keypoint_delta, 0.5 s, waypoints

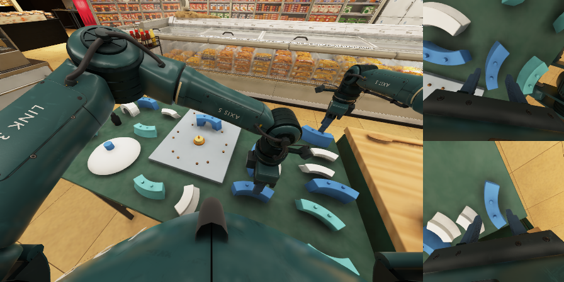R 479 386 468, 1 100 0, 61 0 79, 54. L 136 387 209, 1 100 0, -23 0 -97, 54. Base. Head 0 46. Camera 481, 0 72 70, 100 0 0

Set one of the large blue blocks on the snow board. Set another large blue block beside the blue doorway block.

R499538501499500500498501501 L501538500499500500500500499 B500500500
